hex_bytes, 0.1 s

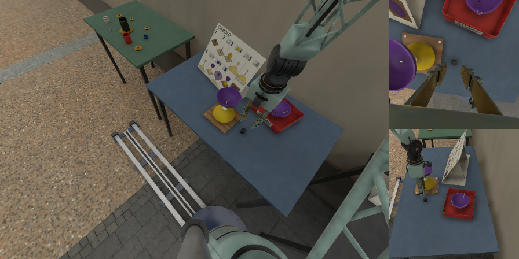R 275 633 400, -1 100 -1, 70 0 -71, 50. Camera 758, 0 88 48, 100 0 0

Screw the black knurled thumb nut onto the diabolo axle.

8027FB8A3800800800BA7
